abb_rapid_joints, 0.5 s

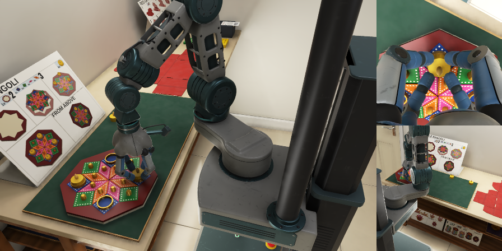R joints 38 -87 2 135 0 43 -21, 364 102 53, 0 0 -100, 34 94 0, 31, tips 0 -25 157, 25 0 157, 0 25 157, -25 0 157. Torso joints 528. Base. Camera 7 636 665, 27 -76 -59, -95 -31 -4
MoveAbsJ [37.5,-87.1,2.1,135.2,-0.1,42.8,-20.7], vmax, fine, tool0;
g_MoveTo 30.8;
Set_thumb [0.0,-24.7,156.6];
Set_index [25.0,0.0,157.5];
Set_middle [0.0,25.0,156.7];
Set_ring [-24.8,0.0,157.2];
Set_torso [528.1];
Set_base [0.0,0.0,0.0];

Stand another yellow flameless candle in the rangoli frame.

MoveAbsJ [37.5,-87.1,2.4,135.3,-0.1,42.4,-20.7], vmax, fine, tool0;
g_MoveTo 38.4;
Set_thumb [0.0,-29.5,156.8];
Set_index [29.7,0.0,157.6];
Set_middle [0.0,29.7,156.9];
Set_ring [-29.4,0.0,157.3];
Set_base [0.2,0.0,0.0];
